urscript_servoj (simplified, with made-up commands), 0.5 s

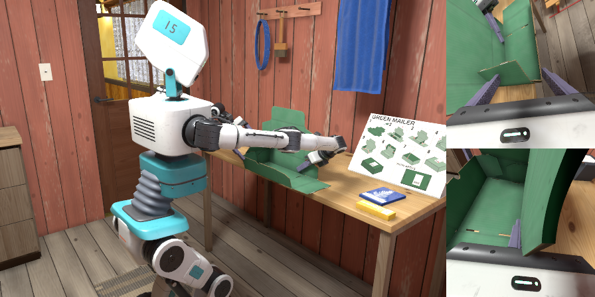R joints 80 20 -99 21 -30 78 -98, 646 -148 788, 5 77 -64, 100 -6 1, 3. L joints 101 46 -108 112 -97 38 -30, 521 63 858, 39 -53 -75, -88 3 -48, 116. Torso joints 251. Base. Camera -591 -1115 1357, 60 75 -29, 78 -63 -1
right: servoj([1.3900, 0.3528, -1.7328, 0.3668, -0.5211, 1.3607, -1.7151])
right: rq_move(250)
left: servoj([1.7643, 0.8092, -1.8847, 1.9475, -1.6964, 0.6655, -0.5229])
left: rq_move(25)
set_torso([0.251])
set_base([0.000, 0.000, 0.0000])

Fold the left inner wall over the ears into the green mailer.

right: servoj([1.3497, 0.2860, -1.7276, 0.2387, -0.5185, 1.4093, -1.7669])
right: rq_move(253)
left: servoj([1.7582, 0.3585, -1.8447, 1.3641, -1.2726, 1.1338, -0.7035])
set_torso([0.250])
set_base([0.000, 0.000, -0.0002])
